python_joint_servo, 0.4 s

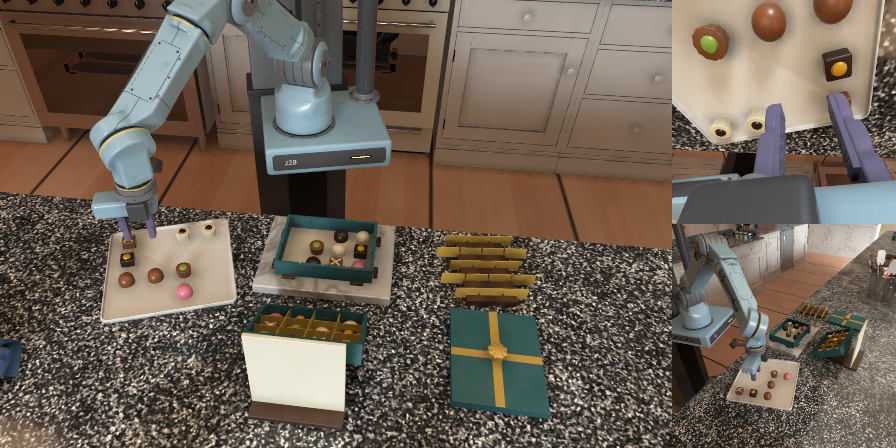R joints 26 45 -13 82 -6 64 -61, 552 -333 79, -1 0 -100, 3 -100 0, 32. Torso joints 578. Base. Camera 1369 -103 761, -75 11 -65, 14 99 0
arm.servo_j([0.459, 0.786, -0.226, 1.432, -0.112, 1.111, -1.059])
arm.gripper.move(0.032)
torso.move(0.578)
base.move(0.000, 0.000, 0.000)

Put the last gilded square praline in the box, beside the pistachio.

arm.servo_j([0.539, 0.870, -0.196, 1.356, -0.110, 1.092, -1.147])
